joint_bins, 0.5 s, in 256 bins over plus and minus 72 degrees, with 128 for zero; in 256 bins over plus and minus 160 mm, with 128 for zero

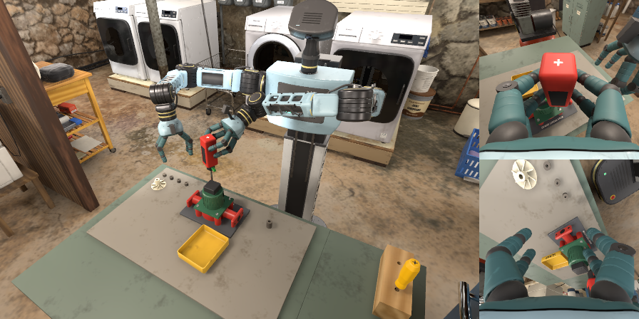R joints 106 75 -95 101 -79 87 65, 481 -350 191, 13 17 -98, -78 62 0, 80, tips 19 -48 131, 19 48 131, -19 48 131, -19 -48 131. L joints 111 -2 -100 102 -139 66 5, 481 -198 262, 78 -44 -44, -49 -87 0, 35, tips 18 25 130, 19 -26 131, -19 -26 131, -19 24 131. Torso joints 726. Base. Camera 1096 223 766, -71 -36 -60, -44 90 -2

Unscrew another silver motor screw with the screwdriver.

128 128 128 128 128 128 128 183 128 128 128 128 128 128 128 128 128 128 128 128 127 127 127 127 127 127 129 45 128 128 128 128 128 128 128 128 128 128 128 128 128 128 128 128
